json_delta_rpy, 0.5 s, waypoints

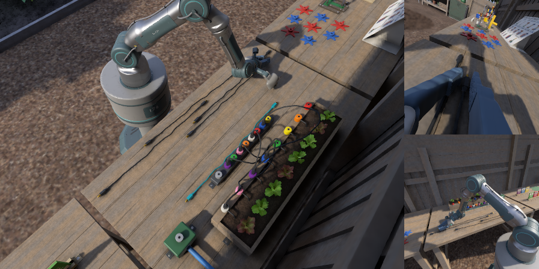R 424 568 26, -5 91 -40, 99 10 10, 19. Base. Camera 944 -373 987, -38 34 -86, 68 73 -1

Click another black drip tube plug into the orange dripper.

{"arm": {"position": {"x": -0.6, "y": -0.3, "z": -9.7}, "rotation": {"roll": 0.1, "pitch": 0.0, "yaw": 0.0}}}
